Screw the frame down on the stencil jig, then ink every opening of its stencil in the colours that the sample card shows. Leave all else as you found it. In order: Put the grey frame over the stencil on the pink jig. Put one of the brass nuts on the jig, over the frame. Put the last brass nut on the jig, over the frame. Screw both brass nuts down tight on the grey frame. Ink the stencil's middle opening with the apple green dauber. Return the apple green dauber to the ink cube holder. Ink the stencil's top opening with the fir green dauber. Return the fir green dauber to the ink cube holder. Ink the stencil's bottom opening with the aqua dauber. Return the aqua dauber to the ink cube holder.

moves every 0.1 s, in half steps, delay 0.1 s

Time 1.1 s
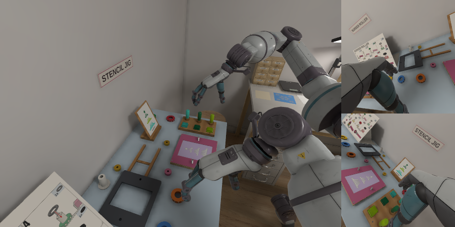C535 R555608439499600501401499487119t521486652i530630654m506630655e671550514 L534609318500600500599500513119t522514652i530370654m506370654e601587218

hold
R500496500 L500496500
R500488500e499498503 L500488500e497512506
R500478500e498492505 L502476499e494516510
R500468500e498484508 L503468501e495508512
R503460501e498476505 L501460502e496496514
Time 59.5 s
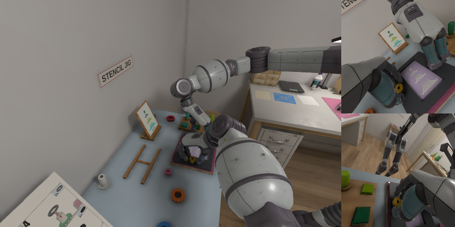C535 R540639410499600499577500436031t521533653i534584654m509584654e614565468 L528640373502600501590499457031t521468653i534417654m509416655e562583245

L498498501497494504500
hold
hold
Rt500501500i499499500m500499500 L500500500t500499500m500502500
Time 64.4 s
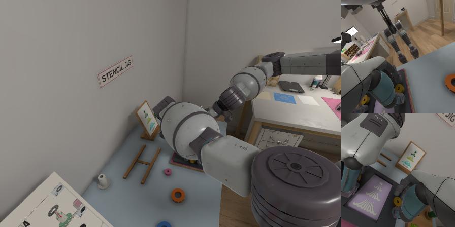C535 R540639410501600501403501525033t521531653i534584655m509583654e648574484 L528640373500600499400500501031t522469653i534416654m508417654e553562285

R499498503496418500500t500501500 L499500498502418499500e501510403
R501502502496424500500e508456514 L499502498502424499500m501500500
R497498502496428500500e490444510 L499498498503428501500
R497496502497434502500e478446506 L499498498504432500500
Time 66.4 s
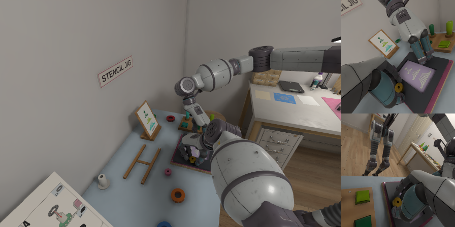C535 R540639410499600499560500420031t521532653i534584655m509583654e619565472 L528640372501600500577499436031t521468653i533416654m509417654e559572241

R499498498503456498500 L501498502497456504500
R503500501503486498500 L500500500
hold
hold
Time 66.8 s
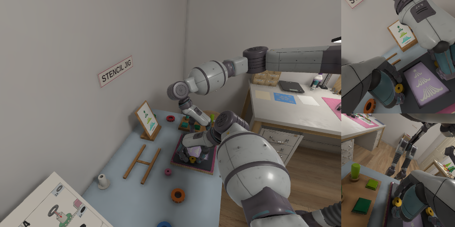C535 R540639410500600500585500447031t521532653i534584655m509583654e611564466 L528640373500600501595500469031t521468653i533416654m509417654e559578248

hold
R498502501500502500500i500498500m500499501 Lt500499500i500501500
Rt500504501i500494500m500496501 L502502499500502500500t500495500i500504500m500504500
R500502500500504500500t500504500 L502502499500504500500i500504500
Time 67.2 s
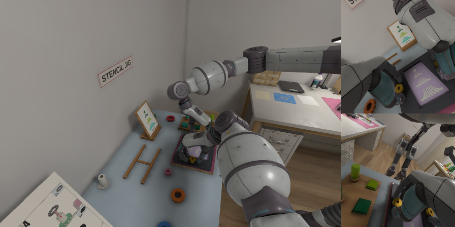C535 R540639410500600500585500447031t521532653i534583655m509583654e611564466 L528640373500600500595500469030t521468653i533416654m509417654e559578249

R502502499500504500500t500505500i500494500m500494500 L500502500500504500500t500501500i500504500m500504500
R500502500500504500500t500501500i500494500m500494500 L500502500500504500500i500501500m500504500
R500502500500510500500i500499500m500494500 L500502500500510500500i500499500m500504501
R500502500500544500500t501508498i499496498m500497498 L500502500500544500500t500499500i500501500m500499500
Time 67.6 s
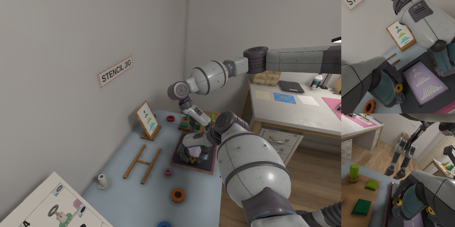C535 R540639410500600500584500445023t521534654i534577655m509578655e612564466 L528640373500600500594500467025t521467653i534420655m509421654e559577248

R500502500500580500500t502522493i498489496m500491495e557502544 L500502500499582498500t501486497i499507498m499504498e498456446
R499502503500594500500t504534487i497483494m499486492 L502500499501594497500t503473492i498514496m499511495
R501500502500590500500t505537486i497481493m499484492 L500496500503588498500t504466487i498518494m499516493e490436466
R501500502498584501500t505535486 L501496502503582498500i498518494e480410488
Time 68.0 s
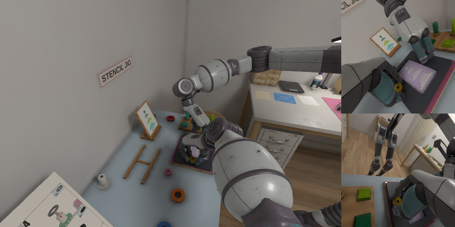C535 R540640410501600501551500414019t521537653i534576655m509577654e620565473 L528641373500600498570499428020t522462652i533421654m509423654e558571240

R501498502499572503500 L501496502503572498500t503468488i497519494m499517493e474392510
R503498501499562503500 L501496502502560499500e476398523
R502500499499556503500 L500496500502554499500i497518494
R500500500498554501500e546482525 L500496500499552498500e493484520
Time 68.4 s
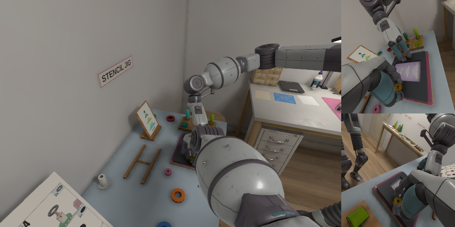C535 R540640410501600501502501400018t521538653i535576654m509576654e633563481 L528641373499600500525500403018t521462652i533422654m508424654e554552241

R500498500498556501500 L500498500499554498500e496512521
R500500500501560502500e543472524 L501498502499560498500
R503500501501562502500 L503496501501564497500
R503500501501562502500 L503496501502564499500
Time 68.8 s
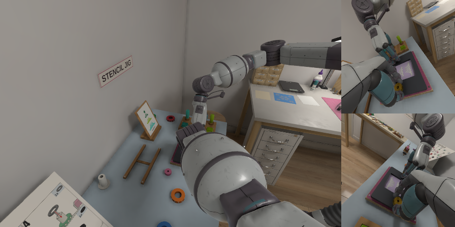C535 R540640410501600500462501407018t521538653i535576655m509576654e642560485 L528641373499600499486499401018t521462653i534422654m508424654e553553246

R503500501501562502500 L503496501502564499500e496532546
R502500499501562502500 L503496501500562500500
R502500499501562502500e529516507 L504496503497562499500
R502500499501562502500e531540501 L504496503497562499500
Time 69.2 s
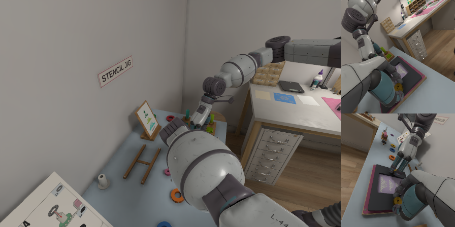C535 R540640410501600500426501433018t521538653i535576654m509576654e649556488 L528641373500600501444501417018t521462653i534422654m508424654e553561254

R502500499500566500500e527558494 L504496503498566501500t504466487m500515493
R502500499500570500500e516562488 L505496502498572501500
R502500499503574501500 L504496500498574501500
R502500499503580501500 L504498500498580501500e497490593
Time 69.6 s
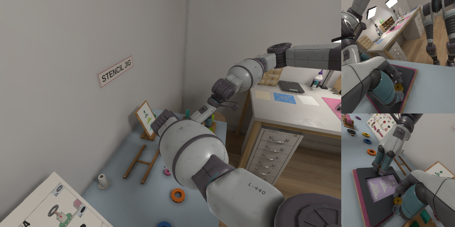C535 R540640410501600499404501473018t521537653i535576654m509576654e654566488 L528641373500600501413501451018t521462653i534423654m508424654e552562268

R502500499504588500500 L505498502498588501500
R500500500504598500500 L505496502497598502500e506480604
R500500500504608500500 L505498502497608502500
R500500500503598498500e425556444 L505496502497598502500e506474581
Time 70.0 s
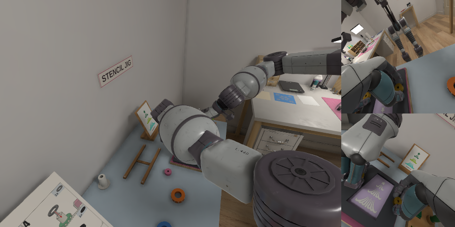C535 R540640410500600499406501533018t521537653i535576654m509576654e648576483 L528641373500600502401500510018t521463653i534423654m508424654e552560287

R503500501503558498500 L504496500496558500500
Rt507535486
hold
hold
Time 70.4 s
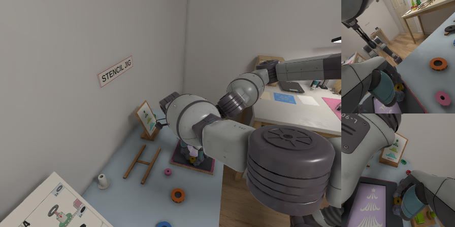C535 R540640410499600499430500571018t521537653i535575654m509576654e639584476 L528641374501600501415501552018t522463653i534423654m508425654e554557297

Rt503522493i497488496m500491496 Lt501478493i498510497m500508496
R501498502502498499500t500504499i499498499m500499499 L503496501499498503500t500496499i500502499m500501499
R501498502502496499500t499500500i500501500m500501500 L503496501499496503500t500501500i500499500m500499500
Rt499500500 L502496499498496501500
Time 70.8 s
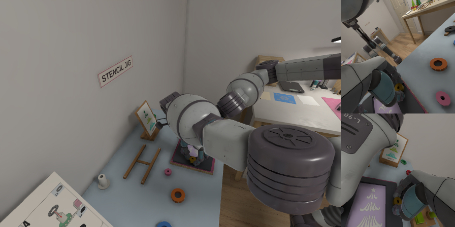C535 R540640410500600500429500571020t521536653i535576655m509576654e639584476 L528641374501600500415500552020t523464653i534422655m508424654e554557297

R503498501499496498500t500500499m500501500 L502496499498496501500t499500500m500499500
R502498499499488498500i500501500m500501500 L500498500498488501500i500499500
R500500500500452500500t500497500i500503500m500504500 L499500498500452500500t500502499i500496500m500496500e494510464
R499500498498412501500t500496500i499506499m500505500 L498500497500412500500t500503499i500494500m500494500
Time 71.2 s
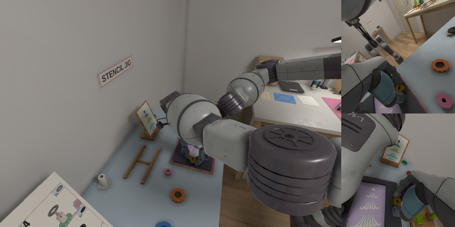C535 R540639411501600500426501567024t521534653i535578655m509578654e639583476 L529640374500600500412500548024t522467654i534421655m508423654e554557297

R503498501498396501500m500505500e570436552 L499500494500396500500t499503500e490518405
R500496500497400502500t500499500i499503500 L500498496500398500500t499501500i500499500m500496500
R500498500496410500500t500501501 L498498497500408500500t499499500
R500502500496418500500 L498502497502418499500m501499501e501510403
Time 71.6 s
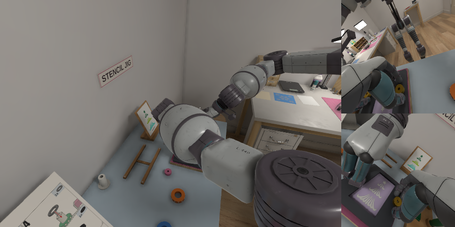C535 R540639410501600502400501509033t521531653i534584654m509584654e651572485 L529640374500600499401499485033t522470653i534415655m508417654e552560281

R498498501496424500500e509454516 L497500499503424501500
R498498501496428500500e491444512 L499500498503426501500
R498498501496432500500e479446507 L501502497502432499500
R497496502496436500500 L498498497503436501500
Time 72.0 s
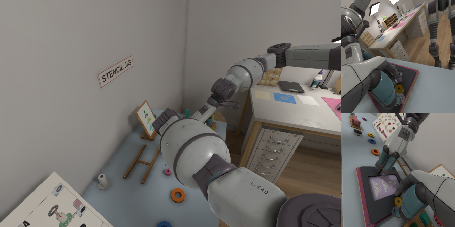C535 R540640410501600501411501455032t521532654i534584654m509584654e653563488 L528641373500600499424499435031t521468653i534416655m509416655e552561263

R497498504497438499500 L499498498503438501500e506482433
R498500501497440499500 L499500498503438501500e502464442
R498498501497440499500 L499500498503438501500e500450454
R497498499497440499500 L499498498501438502500
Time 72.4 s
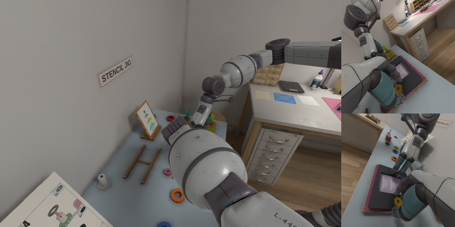C535 R540640410500600501439501421032t521532654i534584654m509584654e648560488 L528641373500600499459499409031t521468653i534416655m509416655e552557251

R499500498499440498500 L501500497501440502500
R501502497499442498500e453512478 L501502497500444500500e498434488
R499500498499446498500 L501500497502448499500
R497498499499450498500 L502498499503452501500e499462494
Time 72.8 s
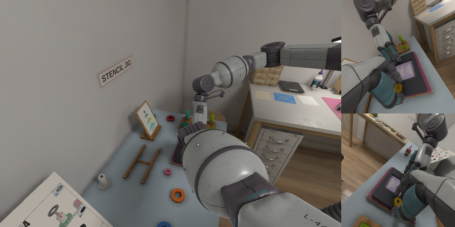C535 R540640410500600500476500403032t521532654i534584654m509584654e640563484 L528641373500600499501499400031t521468653i534416655m509416655e552545246

R500500500499452498500 L504502500501454502500e504512482
R500500500502452499500 L503502501500452500500e509552475
R499498498502442499500 L500498500500442500500e517594470
R498500497502428499500 L499500498498428501500e523618476
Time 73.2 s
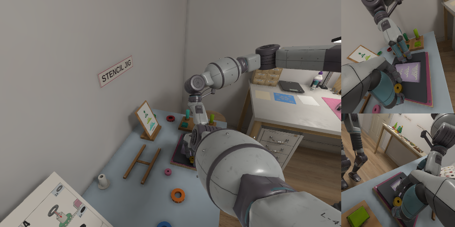C535 R540639410500600499511499401032t521532654i534584654m509584654e632565480 L528640373501600500534499406031t521468653i534416655m509416655e553544243

R499500498501418497500 L499502498499418503500
R499498498501408497500e420498446 L496500500499408503500
R500500500502400499500 L498498501499400503500
R497498499502424499500 L501500502499424503500e498538554
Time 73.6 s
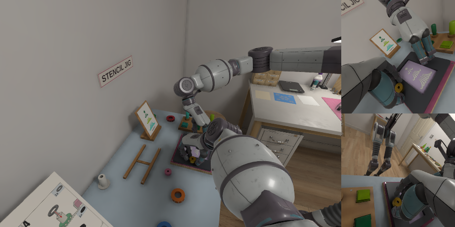C535 R540639410500600499562499422032t521532654i534584654m509584654e619566471 L528640372501600500579499439031t521468653i534416655m509416655e556564242

R500500500503464496500 L503500501497462504500
hold
R500500500502500499500
hold
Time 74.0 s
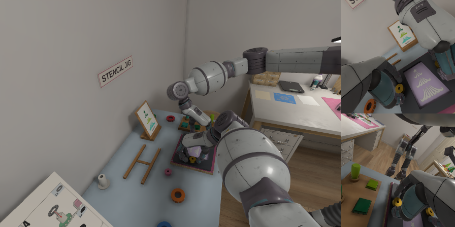C535 R540639410501600500585499447032t521532654i534584654m509584654e611565466 L528640373500600500595500470031t521468653i534416655m509416655e556569249

L500502500
hold
L500504500
hold
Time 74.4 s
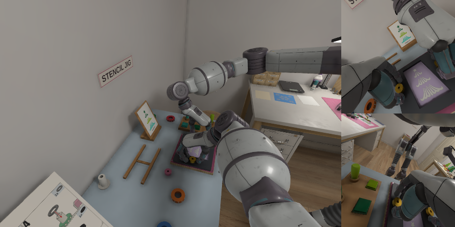C535 R540639410501600500585499447032t521532654i534584654m509584654e611565466 L528640373500600500595500469031t521468653i534416655m509416655e556569249

hold
hold
R500502500t500504499i500498500m500498500 L500500500500502500500t500499500i500502500m500503499
R500502500500502500500t500506499i500496500m500496500 Lt500496500i500505500m500506499
R502502499500504500500t500506500i500496500m500496500 L500502500500504500500m500505500
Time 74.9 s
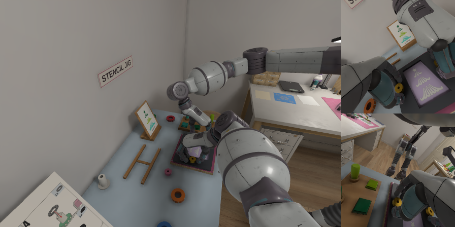C535 R540639410501600500585499447031t521532653i534584654m509584654e611565466 L528641373500600500595500469031t521468653i534417655m509417655e556569249

Rt500499500i500495500m500496500 Lt500496500i500505500m500504500
R502502499500502500500i500496500m500496500 L500502500500504500500t500502500i499500500m500505500
R500502500500510500500i500495500m500496500 L500502500500510500500t501496499i499503499m499503499
R500502500501544502500i500501500m500496500e530498525 L500502500501544497500t502481495i498510497m499508496
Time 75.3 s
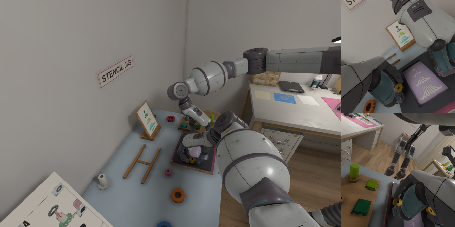C535 R540640410501600500584499445025t521533653i534578655m509578654e611565466 L528641373500600500594500467023t521466653i534421655m509422655e556569249

R499500503501582502500t501504500i499498500m500499500 L502502499501580497500t503469489i498516494m499514493
R499498503500594500500t502518496i498492497m500494497 L501500497502592499500t503466487i498518494m499516493e499446450
R501500502498586501500t503530490i498484495m499487494 L502500499502586499500
R501500502498578501500t505535486i497481493m499483491e568492544 L503500501502580499500e488430491
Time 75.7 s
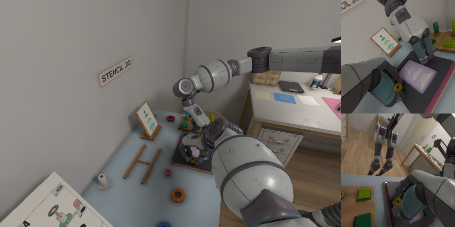C535 R540640410501600501551501414022t521535653i534577655m509577655e621566473 L528641373500600499570499429018t522462652i534422654m509424653e556562242

R501500502498570501500m499483492 L502500499502570499500e487430505
R501498502498562501500t505534487i497481493m499483492 L500498500501560497500
R502498499499556503500 L500500500501554497500
R502498499499554503500m500483493 L500500500501552497500
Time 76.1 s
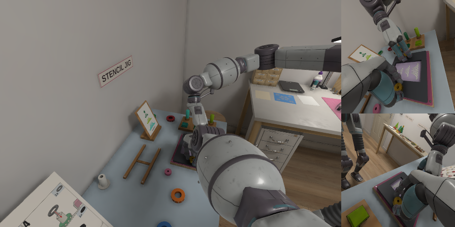C535 R540640410501600500503500400018t521538652i534577654m508576654e633564480 L528641373499600499527500404018t521461652i535423654m508423654e553550242

R502498499499554503500e544474526 L502500499502554499500e498516517
R502498499500558500500 L503500501500558500500
R503498501500562500500 L503498501500562500500
R503500501501564502500 L503498501499564498500e498546538
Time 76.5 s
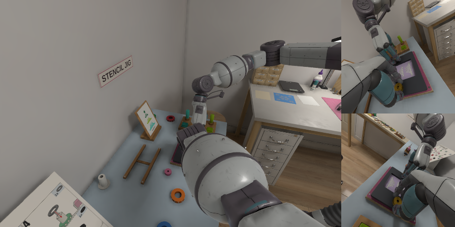C535 R540640410501600500465501406018t521537653i536576654m509575654e641560485 L528641373499600500488500401018t521462652i535423654m508424654e553552245

R503500501501564502500 L504498503499564498500
R503500498501564502500 L504498503499564498500e494522558
R503500498501564502500e532512507 L504498503500564500500
R503500498501564502500e531536501 L504498503498566501500
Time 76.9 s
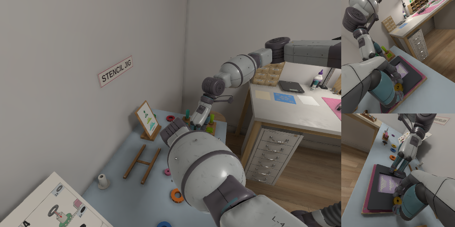C535 R540640410501600500427501431018t521537653i536576654m509574654e648557488 L528641373500600501446501416018t521462652i535423654m508424654e553561253

R503500498500568500500t506535486i495481493m499486493e527558494 L505498502498568501500
R503500496500572500500e519564489 L505500502498572501500
R503500496501576502500 L504500503498576501500
R503500498503582501500 L503498501497584502500
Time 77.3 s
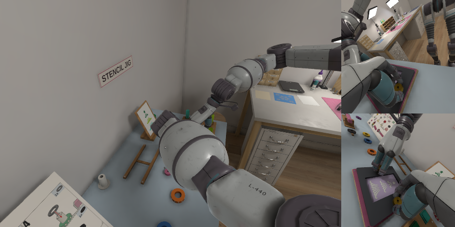C535 R540640410502600499404501473018t521537653i535576654m508574653e654567488 L528641373500600502413501450018t521463652i535424654m508424654e552562268

R501500497503588501500 L505500502497590502500e501486605
R501500497504596500500 L505500502497596502500
R502500499504604500500e428562449 L504498503497604502500e507476599
R502500499504596500500e421546448 L504498503497596502500
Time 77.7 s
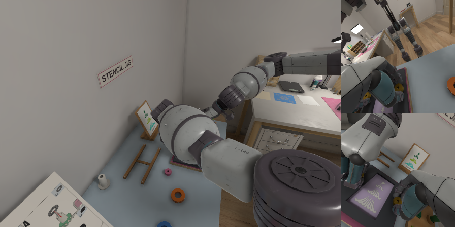C535 R540640411500600499406501533018t521537653i535576655m508574653e649577482 L528641373500600502400500510018t521463652i535424654m508425653e552560287

R500498500504560500500 L503498501497560502500t503466487i496517494m500513494
hold
L503498501497504502500
hold
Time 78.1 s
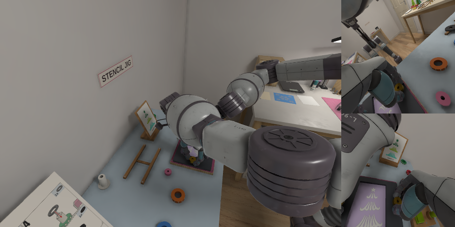C535 R540640410500600499430500571018t521537653i535576655m508574653e639584476 L528641374501600501415500552018t522463652i534424654m508425653e554557297

R500500500
Rt503524493i497486496m500491497 Lt501477493i498512496m500509496
R500498500t501506499i499497499m500498499 L503498501498498501500t500495499i499503499m500502499
R498498501499498498500t500499500i500501500m500500499 Lt500501500i500499500m500499500
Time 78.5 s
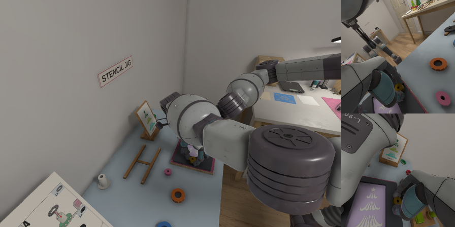C535 R540640410500600500430500571019t521537653i535577655m508575654e639584476 L528641374501600500415501553019t522464653i534423654m508425654e554557298

R500500500499496498500m500500499 L502498499499496503500
R500498500500496500500t500500499i500501500m500501500 L500498500499496503500i500499500m500499500
R500498500500496500500i500501500m500501500 L499498498498496501500t499499500i500499500m500499500
R500498500500482500500t500498500i500503500m500504500 L499498498500482500500t499502500i500496500m500496500
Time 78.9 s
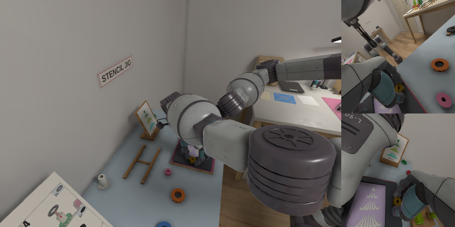C535 R540640411500600500428500570023t521534653i535579655m508576654e639583476 L529641374500600500414500551023t523466653i534421655m508424654e554557297

R500500500500442500500t500496500i499506499m500507500e540460535 L499500498501442502500t499503499i500495499m500494500e495510459
R502500499500408500500m501508501 L498500497500406500500t499503500i500496500m500494501
R501498502498398501500t500499500i499503500m501504501 L498498497500396500500t499501500e491518406
R502498499496402500500 L498500497500402500500t500499501
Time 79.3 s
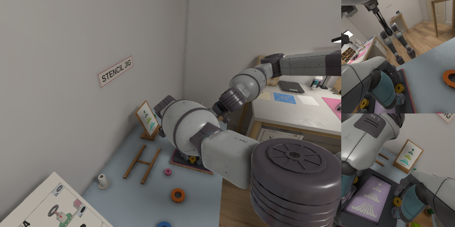C535 R540640410501600501405501532033t521531653i534584654m509584654e645577481 L529641374500600499400500508032t522470653i534416654m508418654e553559290

R498498501496410500500i499499500 L499500498502410499500m501499500e494510400
R498498501496418500500t500501500 L498500497502418499500
R498500501496424500500e503452514 L498498497502424499500t500499500
R498498501496430500500e488442511 L499498498503428501500
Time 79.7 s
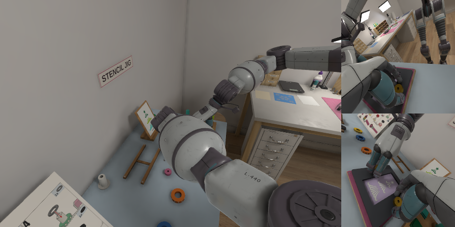C535 R540640410501600501405502470032t521532653i533584654m509584654e653568487 L528641373500600499414499449031t522468653i534416655m509416654e552562271

R497498504496434500500e478446506 L499500498503432501500
R499500503497438499500 L499502498503436501500
R497498504497438499500 L497498499503438501500e504480438
R498500501497438499500 L500498500503440501500e500458447
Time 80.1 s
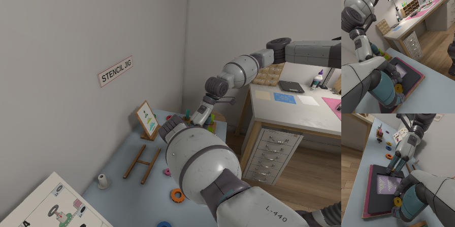C535 R540640410500600501428501430032t521532653i533584654m509584654e650559488 L528641373500600499447499415031t522468653i534416655m509416654e553561256

R498500501497440499500 L501498497503440501500
R499500498497440499500 L499500498501440502500e499440466
R500500500499440498500 L501502497500440500500
R499500498499444498500 L499498498501444502500
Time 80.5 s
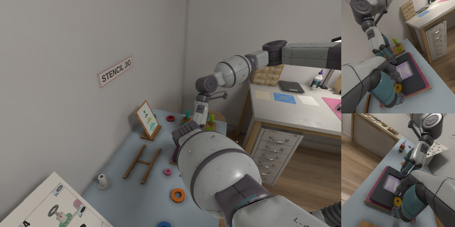C535 R540639410500600500464500407032t521532653i533584654m509584654e644561486 L528641373500600499487499401031t522468653i534416655m509416654e552551247

R500502500499450498500e456508479 L501500497501448502500
R500500500499452498500 L502500499500452500500e499470494
R500498500500452500500 L503498501502454499500e505516481
R500502500502452499500 L502504499502454499500e510558469
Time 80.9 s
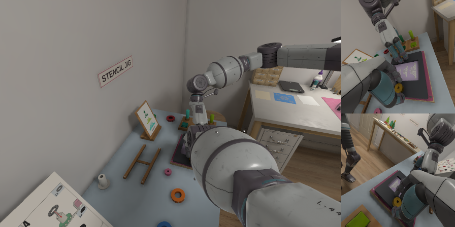C535 R540639410500600499500499400032t521532653i533584654m509584654e636563482 L528641373500600499524499403031t522468653i534416655m509416654e552540246

R496498497502442499500 L500498500501442502500e518598467
R499500498502428499500 L499502498498428501500e522620478
R499500498501418497500 L497500499499416503500
R500498500501408497500e421498445 L496498500499406503500
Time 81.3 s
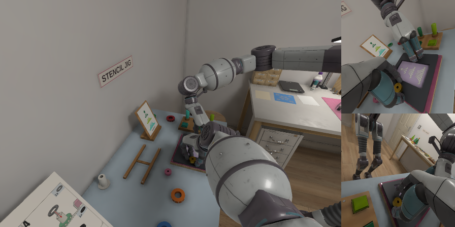C535 R540640410499600499543500410032t521532653i533584654m509584654e626565476 L528641373501600500563499422031t522468653i534416655m509416654e555557241

R500500500502400499500 L501500502499400503500
R498500501502428499500 L501500502499428503500e497536552
R499502498503468498500 L503502501497468502500
L499500498497492502500
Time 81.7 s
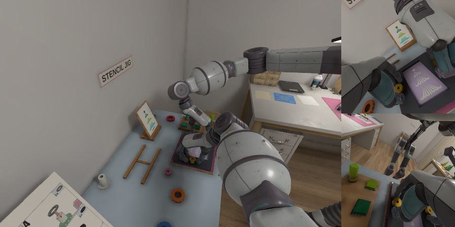C535 R540640410500600499584499446032t521532653i533584654m509584654e612565467 L528641373500600501595500468031t522468653i534416655m509416654e556570248

hold
R501500502502500499500
hold
Rm500499500 Lt500498500i499501500m500501500
